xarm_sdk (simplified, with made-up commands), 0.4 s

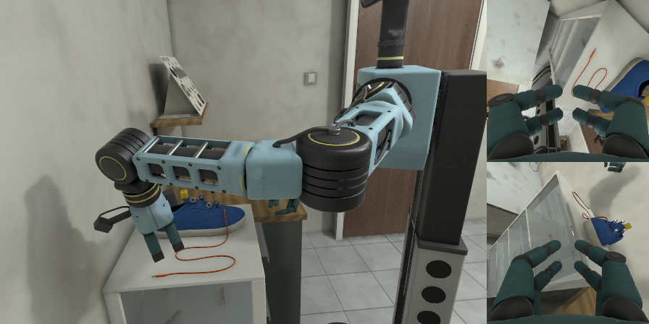R 356 -14 9, 36 88 -31, 63 2 78, 19, tips 19 -18 131, 19 18 131, -19 18 131, -19 -18 131. L 453 472 158, 3 -30 -95, 74 -63 23, 11, tips 19 13 109, 19 -14 109, -19 -14 109, -19 14 109. Base. Camera 112 880 500, 36 -88 -33, -93 -36 -5
right.set_servo_cartesian([355.9, -14.3, 8.7, 111.9, -32.8, 145.4])
right.set_gripper_position(144)
right.move_thumb(18.6, -17.6, 131.2)
right.move_index(18.6, 17.6, 131.2)
right.move_middle(-18.6, 17.6, 131.2)
right.move_ring(-18.6, -17.5, 131.2)
left.set_servo_cartesian([452.5, 471.8, 158.4, 166.6, 11.9, 47.0])
left.set_gripper_position(86)
left.move_thumb(18.6, 13.4, 108.9)
left.move_index(18.6, -14.1, 109.2)
left.move_middle(-18.6, -14.1, 109.2)
left.move_ring(-18.6, 14.2, 109.2)
base.move(0.0, 0.0, 0.0)

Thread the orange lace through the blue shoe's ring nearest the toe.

right.set_servo_cartesian([355.8, -14.7, 8.7, 111.8, -32.9, 145.5])
right.move_thumb(18.6, -17.2, 131.2)
right.move_index(18.6, 17.0, 131.5)
right.move_middle(-18.6, 17.0, 131.5)
right.move_ring(-18.6, -17.0, 131.5)
left.set_servo_cartesian([503.2, 407.6, 172.0, 173.6, 8.0, 31.0])
left.move_index(18.6, -14.3, 109.1)
left.move_middle(-18.6, -14.3, 109.1)
left.move_ring(-18.6, 14.3, 109.1)
base.move(-0.2, -0.1, 0.0)
